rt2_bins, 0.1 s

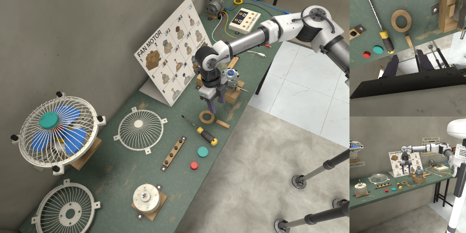R 723 115 136, -30 5 -95, -16 -99 -1, 52. Base. Camera 563 596 913, 31 -39 -87, -84 -53 -6

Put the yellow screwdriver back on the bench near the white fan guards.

0 127 141 115 131 151 126 135 128 128 128
